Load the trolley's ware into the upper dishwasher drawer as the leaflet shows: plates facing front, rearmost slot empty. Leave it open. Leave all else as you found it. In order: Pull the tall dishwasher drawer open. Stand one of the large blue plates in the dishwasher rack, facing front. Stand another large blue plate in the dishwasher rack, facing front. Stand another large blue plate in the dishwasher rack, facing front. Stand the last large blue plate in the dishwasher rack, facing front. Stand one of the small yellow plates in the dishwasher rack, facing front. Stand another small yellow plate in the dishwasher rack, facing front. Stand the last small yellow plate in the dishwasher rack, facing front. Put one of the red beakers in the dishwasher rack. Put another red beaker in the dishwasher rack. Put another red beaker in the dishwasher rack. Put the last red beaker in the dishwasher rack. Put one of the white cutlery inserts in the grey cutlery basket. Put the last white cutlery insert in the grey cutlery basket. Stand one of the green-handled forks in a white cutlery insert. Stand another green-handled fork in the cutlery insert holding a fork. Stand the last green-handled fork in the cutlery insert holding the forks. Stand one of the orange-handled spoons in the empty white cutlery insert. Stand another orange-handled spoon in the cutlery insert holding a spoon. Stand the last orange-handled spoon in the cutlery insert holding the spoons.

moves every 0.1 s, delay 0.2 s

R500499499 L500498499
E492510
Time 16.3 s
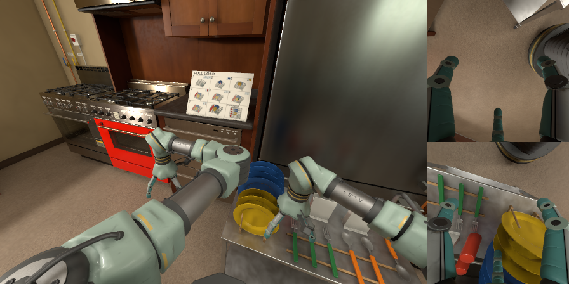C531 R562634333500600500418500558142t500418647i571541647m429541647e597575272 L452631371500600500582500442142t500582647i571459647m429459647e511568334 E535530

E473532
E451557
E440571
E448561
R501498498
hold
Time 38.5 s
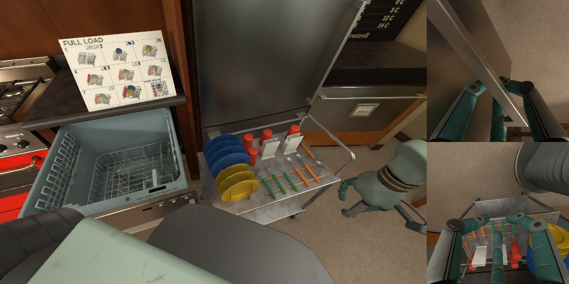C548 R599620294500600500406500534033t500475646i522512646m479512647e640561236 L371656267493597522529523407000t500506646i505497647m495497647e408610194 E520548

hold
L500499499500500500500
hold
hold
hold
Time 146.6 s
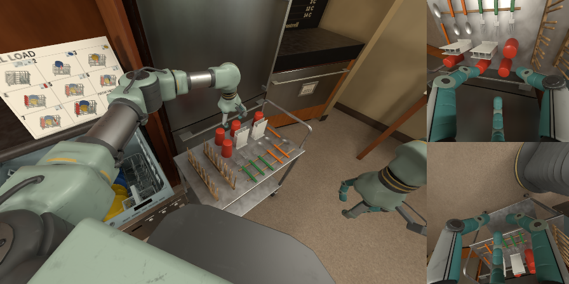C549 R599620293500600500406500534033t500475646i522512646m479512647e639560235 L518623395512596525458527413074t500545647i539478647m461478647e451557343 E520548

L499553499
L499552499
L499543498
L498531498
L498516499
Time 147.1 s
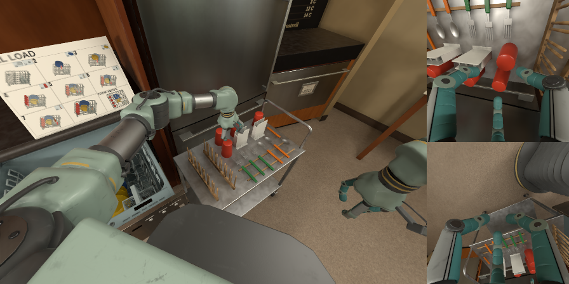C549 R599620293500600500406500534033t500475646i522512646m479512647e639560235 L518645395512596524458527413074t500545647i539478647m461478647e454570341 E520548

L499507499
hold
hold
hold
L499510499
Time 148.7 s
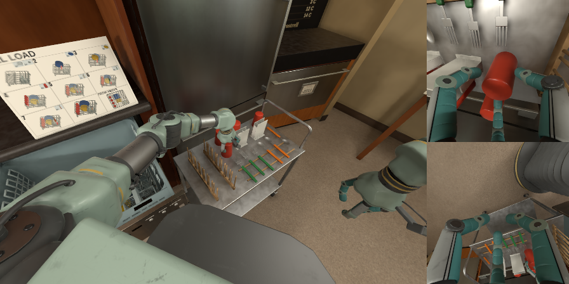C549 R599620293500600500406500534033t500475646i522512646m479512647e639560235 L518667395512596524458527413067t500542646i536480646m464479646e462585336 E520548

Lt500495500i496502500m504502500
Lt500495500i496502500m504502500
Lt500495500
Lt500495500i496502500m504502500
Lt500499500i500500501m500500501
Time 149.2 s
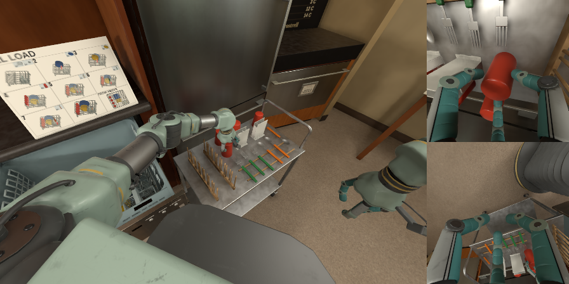C549 R599620293500600500406500534033t500475646i522512646m479512647e639560235 L518667395512596524458527413055t500535647i531482646m469482646e462585336 E520548

Lt500495498i494504498m506504498
Lt500490497i487508496m513508496
L498496499t500487495i483510493m517511493
L498486499m516509494e498491503
L498473499i484509494e494483507
L499456499e489474510
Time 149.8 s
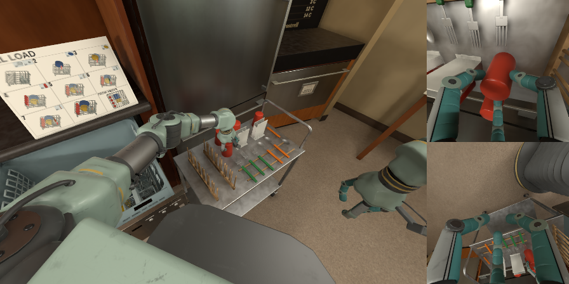C549 R599620293500600500406500534033t500475646i522512646m479512647e639560235 L518667395512596524458527413050t500532646i529484646m471483646e461585336 E520548

L500445498e488469511
L499436499t500488496
L498434499
L491434497500499500500
L482439495500497500500
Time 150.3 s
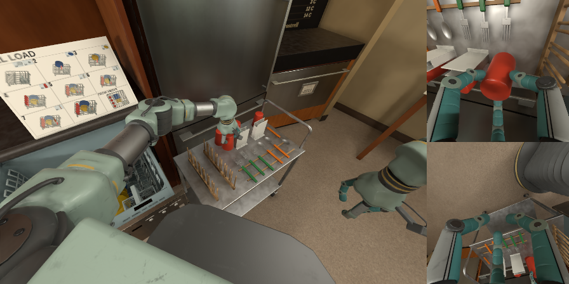C549 R599620293500600500406500534033t500475646i522512646m479512647e639560235 L518649395512596525458528414049t500532646i528484646m471484646e455573340 E520548

L465452491499495500500
L451468487499492500500
L439481485499491500500
L436488483500490500500
L435490483500490500500
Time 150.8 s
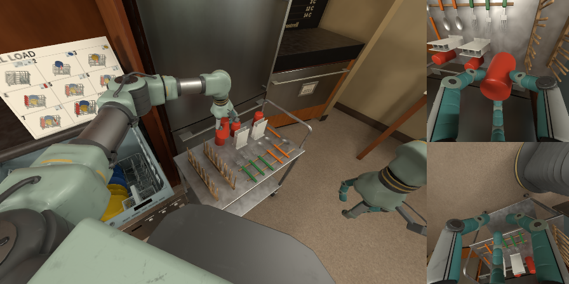C549 R599620293500600500406499534033t500475646i522512646m479512647e639560235 L508625392511596525463527411049t500532646i528484646m471483646e440559342 E520548

L436491483500490500500e447489485
L436490484499489500500
L436491484499489500500
L436490483499490501500
L436490483500490501500
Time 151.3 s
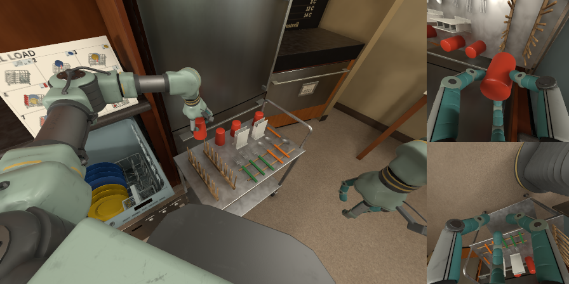C549 R599619293500600500406500534033t500475646i522512646m479512647e640560235 L479620385507596527477528407049t500532646i528484646m471483646e414553336 E520548

L436490483500490500500
L436491483500489500500
L437490484500490500500
L437490484500490501500
L437490484500490500500
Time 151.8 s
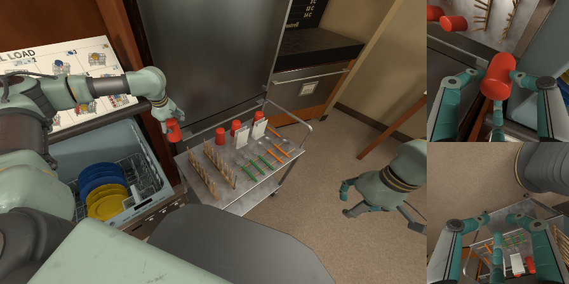C549 R599619293500600500406500534033t500475646i522512646m479512647e640560235 L451616378503596527493527404049t500532646i528484646m471483646e391551322 E520548

L437491483499489500500
L437491483499489500500
L437490483500490501500
L437490483500490501500
L437490483500490501500
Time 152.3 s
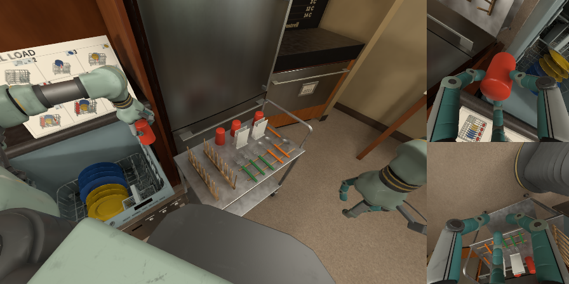C549 R599619293500600500406500534033t500475646i522512646m479512647e640560235 L422613371498596527508527404049t500532646i528484646m471483646e375551304 E520548

L437490484500489500500
L437490484500490500500m517508494
L437490484500490500500
L437490483500490501500
L437490483500489501500
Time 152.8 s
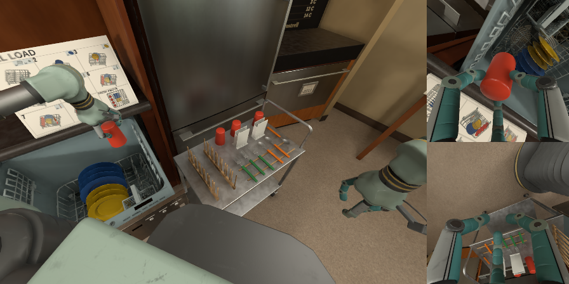C549 R599619293500600500406500534033t500475646i522512646m479512647e640560235 L394609365494596526523527407049t500532646i528484646m471483646e365553286 E520548

L439490483500490501500
L448491486500491500500
L460493489500493500500
L477495493
L490497496
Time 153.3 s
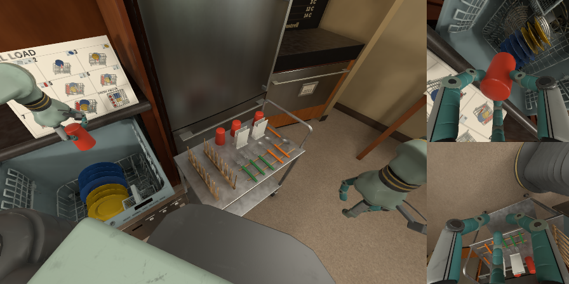C549 R599619293500600500406500534033t500475646i522512646m479512647e640560236 L366605358490596525537527411049t500532646i528484646m471483646e361553274 E520548

hold
hold
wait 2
L502498499
Le500503501
L502498498
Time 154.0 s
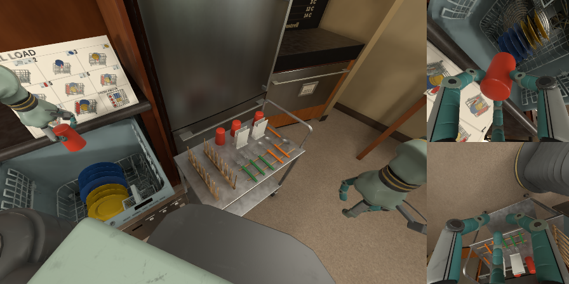C549 R599619293500600500406500534033t500475646i522512646m479512647e640560236 L360605356489596524540527413049t500532646i528484646m471483646e360553272 E520548

hold
L501498498
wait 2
B497503502
B488512508
B477523516
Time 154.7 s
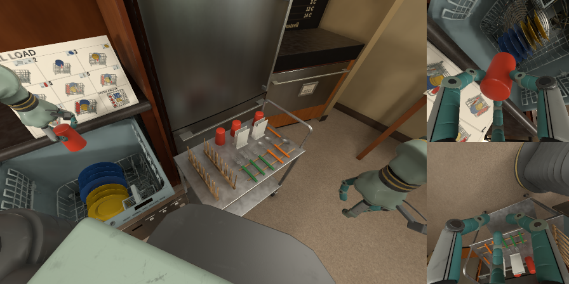C549 R599619293500600500406500534033t500475646i522512646m479512647e640560236 L360605356489596524540527413049t500532646i528484646m471483646e360554272 E520548

B469531522
B468532523
B474526518
B486514510
hold
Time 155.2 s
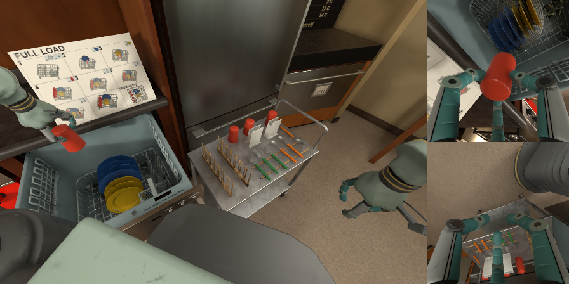C549 R599619293500600500406500534033t500475646i522512646m479512647e640560235 L359605355489596524541527413049t500532646i528484646m471483646e360554271 E520548

hold
hold
Lt500488497i483508494
hold
hold
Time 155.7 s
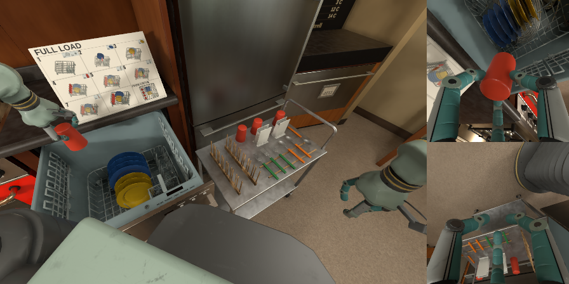C549 R600620293499600500406499534033t500475646i522512646m479512647e639560234 L361604356488596524540527412049t500532646i528484646m471483646e359553272 E520548

hold
hold
hold
hold
hold
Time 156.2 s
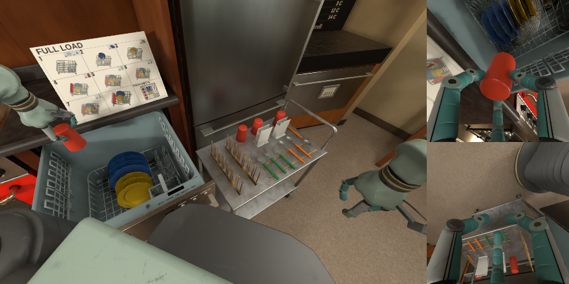C549 R600619293500600500406500534033t500475646i522512646m479512647e641560236 L361605356489596524540527413049t500531646i528484646m471483646e361554272 E520548

L487505492499497500500
L475514487499495499500
L466528484498493499500
L468539485498494499500
L477550490498495500500
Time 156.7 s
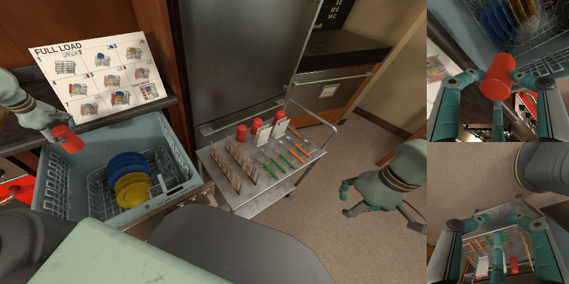C549 R599619293500600500406500534033t500475646i522512646m479512647e640560235 L357607354488597523543526413049t500531646i528483646m471483646e360554270 E520548

L486556495e502505508
L494559500e504506514
L497560501e505506519
L499560502
L498560501
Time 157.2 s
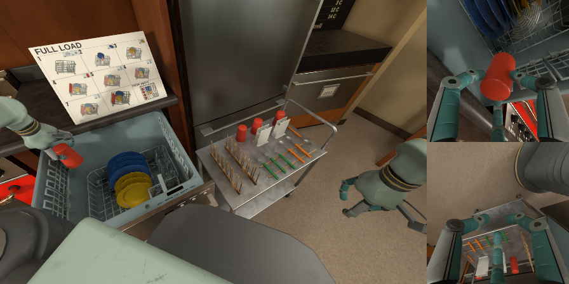C549 R599619293500600500406500534033t500475646i522512646m479512647e640560236 L347629351488597520549523416049t500531646i528483646m471483646e360555271 E520548

L498559501
L499557501
L500556500
L501556499e522522541
L501555499e523531536
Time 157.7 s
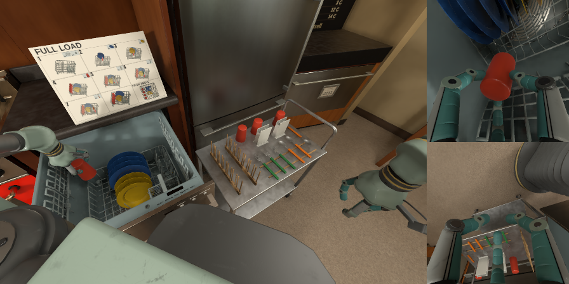C549 R599619293500600500406500534033t500475646i522512646m479512647e640560236 L346657352488597520548523416049t500531646i528483646m471483646e365557285 E520548

L501556499
L501554499
L500547499
L500535498
L500524497
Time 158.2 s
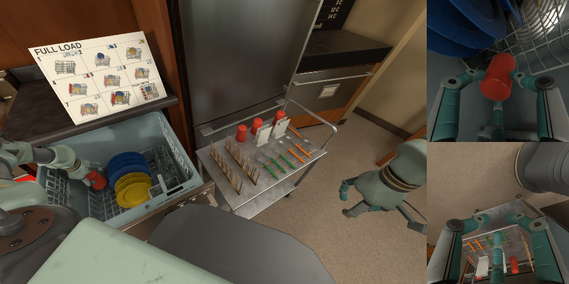C549 R599619293500600500406500534033t500475646i522512646m479512647e640560235 L346683352488597520549523416049t500531646i528483646m471483646e375571300 E520548

L500515498
L501511498
L501506499
hold
hold
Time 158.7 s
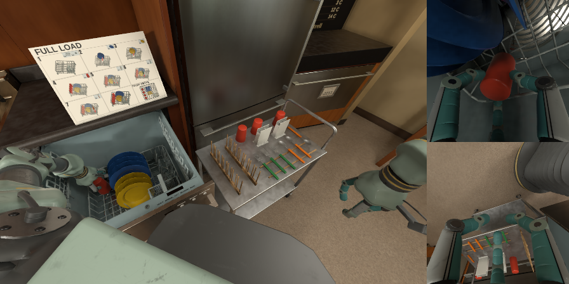C549 R599619293500600500406500534033t500475646i522512646m479512647e640560235 L346695352488597520548524416049t500531646i528484646m471483646e380585302 E520548

hold
L500499499500500500500
hold
hold
hold
L500498499
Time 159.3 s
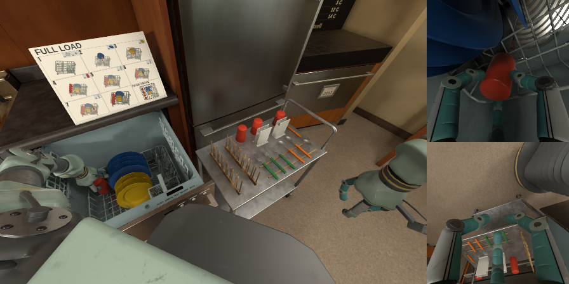C549 R599619293500600500406500534033t500475646i522512646m479512647e640560236 L345695352487597521549524416049t500531646i528483646m471483646e380586302 E520548

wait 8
Lt500493498i490505497m511505497
Lt500499500i498501500m502501500
Lt500501500i501499500m499499500
Lt500502500i502499500m498499500
Lt500503500i503498500m497498500
Lt500504500
Lt500504500
hold
L501493499i501500500
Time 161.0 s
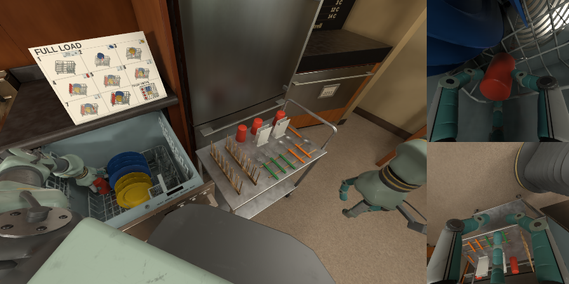C549 R599619293500600500406500534033t500475646i522512646m479512647e640560235 L345695352488597520549524416057t500535647i532481646m468481646e381586302 E520548

L501482499t500501500
L502467499
L502454498
L502446497
L502440496
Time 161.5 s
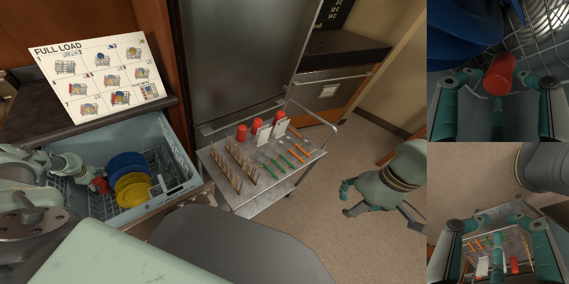C549 R599619293500600500406500534033t500475646i522512646m479512647e640560235 L345690352487597520549524416060t500538647i533481646m467481646e378579301 E520548

L502436496
L502434497
L501433497
L501434497
L503435498500501500500t500507499i506497500m494497500
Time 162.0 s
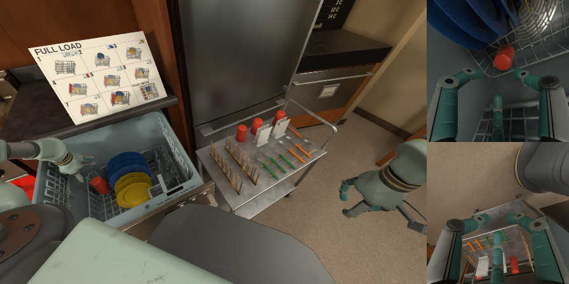C549 R599619293500600500406500534033t500475646i522512646m479512647e640560235 L346665351487597520549524416060t500538647i533481646m467481646e366559289 E520548

L510437500500503500500t500507499
L520442504499505499500t500505500
L535454511499509499500
L547467517498512499500
L555479521498515500500
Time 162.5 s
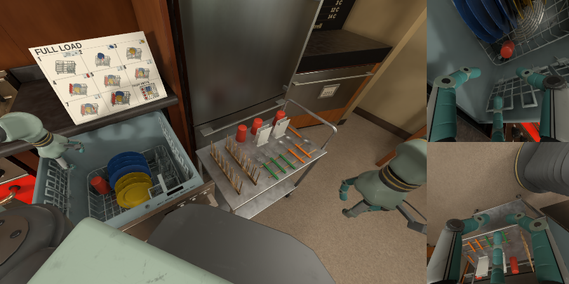C549 R599619293500600500406500534033t500475646i522512646m479512647e640560236 L349636351488597521546524415072t500545646i538478646m462478646e361552274 E520548

L558485522498515499500
L559488522498516499500
L559488522498516499500
L559487522498516499500
L559487522498515499500
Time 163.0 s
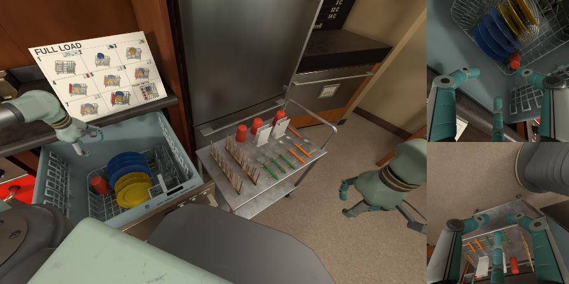C549 R599619293500600500406500534033t500475646i522512646m479512647e640560236 L373626360494598520527521406073t500545647i538478646m461478646e363552281 E520548

L559487522498515499500
L556488521499514499500
L547489517499512499500
L533492511499509500500
L518495506
